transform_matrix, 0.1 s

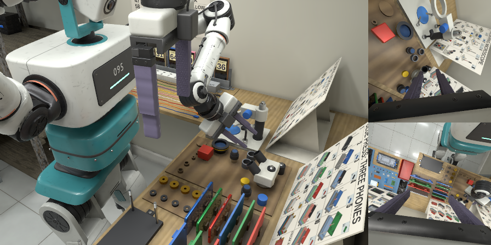R 383 -217 1256, 0 0 -100, 0 100 0, 128. L 487 145 961, 56 42 -72, 43 60 68, 42. Base. Camera 551 -603 1503, -29 78 -55, 94 33 -2
right matrix: -1.000 0.000 0.000 0.383 0.000 1.000 0.000 -0.217 0.000 0.000 -1.000 1.256; gripper: 0.128
left matrix: -0.711 0.426 0.560 0.487 0.686 0.596 0.417 0.145 -0.156 0.681 -0.716 0.961; gripper: 0.042
base: 0.000 0.000 0.000

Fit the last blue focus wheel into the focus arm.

right matrix: -1.000 0.000 0.000 0.383 0.000 1.000 0.001 -0.217 0.000 0.001 -1.000 1.256
left matrix: -0.783 0.221 0.581 0.523 0.432 0.866 0.252 0.094 -0.447 0.449 -0.774 0.942
